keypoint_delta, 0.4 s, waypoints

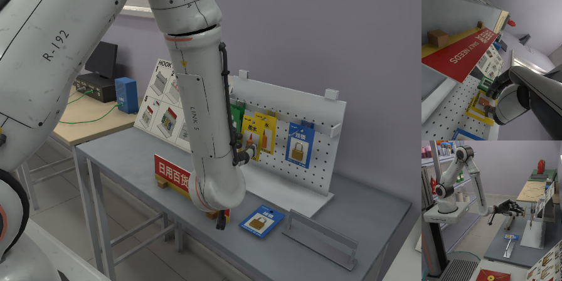R 92 376 765, 68 15 72, -72 -5 69, 26, tips 21 44 176, 34 89 177, 9 93 178, -14 61 80, -31 59 73. Base. Camera 542, 1 43 90, 100 -1 0

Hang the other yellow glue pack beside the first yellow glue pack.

R514512515490486511511487490t502513497i499495499m499493498r500500500l500500500 B500500500
